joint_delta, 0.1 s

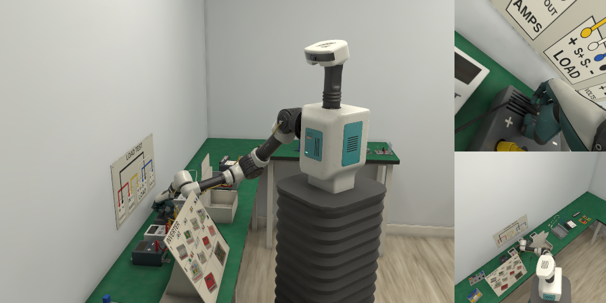R joints 2 42 71 6 -54 48, 387 -638 58, -10 -15 -98, 66 -75 5, 11, tips 17 28 106, 18 65 108, 7 44 74, -10 41 63, -22 40 58. Torso joints 451. Base. Camera 1105 1036 920, -52 -80 -30, -84 54 -1

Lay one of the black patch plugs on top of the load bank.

R494509515507490503501t500500500i500501500m500500500r500500502l500500502 B500500500
